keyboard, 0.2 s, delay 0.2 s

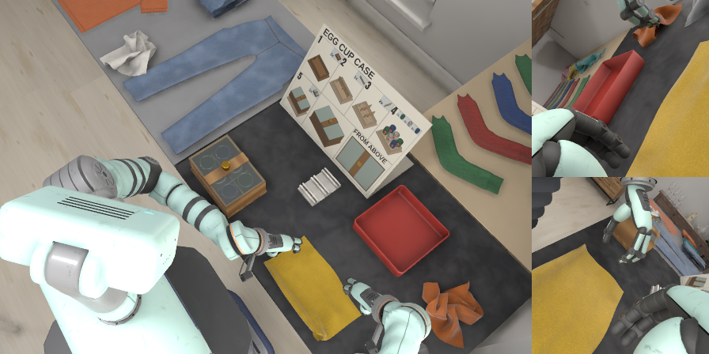R 212 1121 207, -2 100 3, -55 -4 84, 40, tips 12 13 105, 18 66 105, 3 65 105. L 45 1156 338, 13 99 5, -96 14 -23, 40, tips 12 -13 104, 18 -66 105, 4 -66 105. Base. Camera 1228, 0 90 43, 100 0 0

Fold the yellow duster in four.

L> d8 f3 w3 e8 j1
